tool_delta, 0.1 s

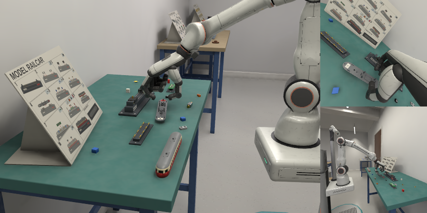R 9 436 1291, 0 100 1, -100 0 6, 27, tips 23 33 155, 23 101 156, 9 62 105, -14 57 94, -31 56 84. Base. Camera 485, 0 34 94, 100 0 0

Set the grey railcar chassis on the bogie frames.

R500499508500500500501t500500500i500500500m500500500r500500499l501500500 B500500500
